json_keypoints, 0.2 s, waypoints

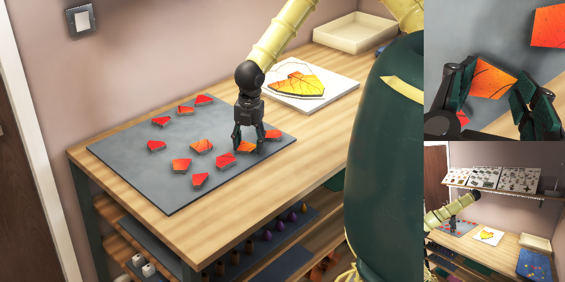R 576 -38 34, 0 0 -100, -89 -46 0, 57. Base. Camera -217 861 855, 60 -57 -56, -70 -71 -3
{"arm": {"points": [575.8, -38.8, 154.1, 610.0, -20.7, 34.1, 541.2, -56.3, 34.1]}, "base": [0.0, 0.0, 0.000]}

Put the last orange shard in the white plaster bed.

{"arm": {"points": [575.4, -38.3, 162.9, 605.9, -22.0, 42.9, 544.7, -53.7, 42.9]}}
